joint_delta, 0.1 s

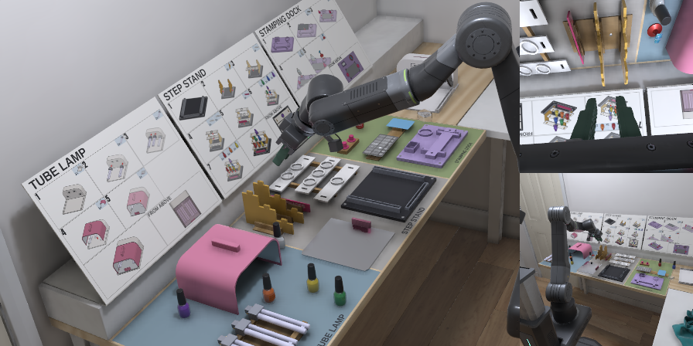R joints -11 33 78 -19 35 30, 716 19 193, 59 -8 -80, 12 99 0, 24. Torso joints 361. Base. Camera -8 1401 1063, 43 -75 -50, -89 -43 -12

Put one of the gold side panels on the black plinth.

R500497496503507496500 T476 B500500500
